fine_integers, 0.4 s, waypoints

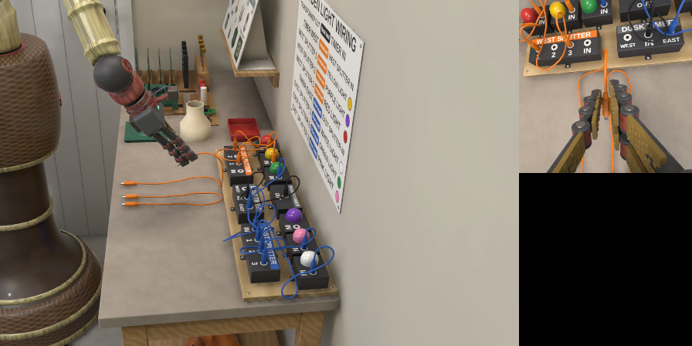R 467 -617 131, 57 3 -82, -18 -97 -16, 10. Base. Camera 178 -1851 831, 31 80 -51, 94 -34 5
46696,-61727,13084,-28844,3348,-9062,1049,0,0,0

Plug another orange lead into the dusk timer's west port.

55054,-66162,13064,-27897,2817,-15455,756,0,19,0
